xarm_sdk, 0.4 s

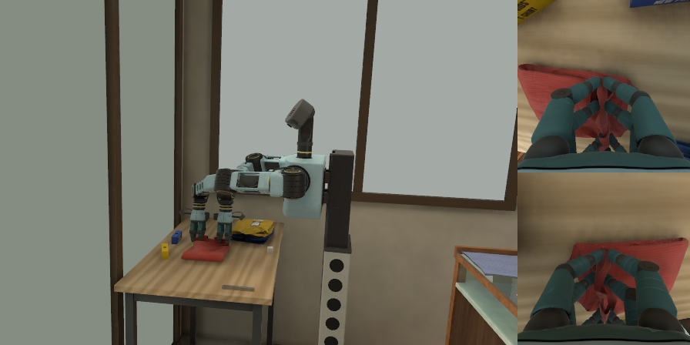R 399 -29 846, -1 15 -99, -8 99 15, 1, tips 18 -6 130, 19 11 130, -19 0 129, -19 -17 130. L 523 -21 846, -2 15 -99, 9 -98 -15, 0, tips 18 5 132, 19 -10 132, -19 -11 127, -19 7 126. Base. Camera -71 1660 1450, 18 -97 -16, -98 -19 4
right.set_servo_cartesian([398.7, -29.1, 845.8, 171.4, 0.1, -175.2])
right.set_gripper_position(5)
right.move_thumb(18.4, -6.0, 130.4)
right.move_index(18.6, 10.8, 130.5)
right.move_middle(-18.6, 0.3, 129.3)
right.move_ring(-18.6, -16.7, 129.7)
left.set_servo_cartesian([522.9, -20.6, 846.3, -171.4, 0.3, 5.1])
left.set_gripper_position(0)
left.move_thumb(18.3, 5.5, 131.8)
left.move_index(18.6, -10.4, 132.0)
left.move_middle(-18.6, -11.3, 127.2)
left.move_ring(-18.6, 6.9, 126.1)
base.move(0.0, 0.0, 0.0)

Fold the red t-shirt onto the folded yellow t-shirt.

right.set_servo_cartesian([398.8, -35.4, 839.3, 170.9, 0.3, -175.3])
right.set_gripper_position(0)
right.move_thumb(18.5, 18.3, 114.9)
right.move_index(18.6, -25.2, 105.6)
right.move_middle(-18.6, -30.2, 104.1)
right.move_ring(-18.6, 16.2, 110.4)
left.set_servo_cartesian([523.6, -26.7, 840.0, -171.0, -0.2, 5.1])
left.set_gripper_position(1)
left.move_thumb(18.3, -23.2, 113.0)
left.move_index(18.6, 30.6, 102.8)
left.move_middle(-18.6, 12.3, 113.7)
left.move_ring(-18.6, -15.7, 112.1)
base.move(0.1, -0.1, 0.0)
